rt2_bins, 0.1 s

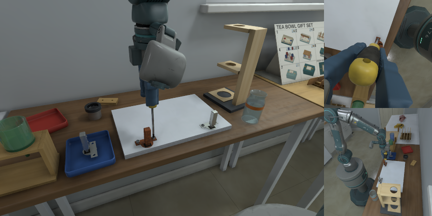R 443 32 153, 0 0 -100, -99 15 0, 26. Base. Camera 88 210 378, 73 -43 -53, -50 -86 1

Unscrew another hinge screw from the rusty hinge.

0 127 128 128 128 128 173 202 128 128 128
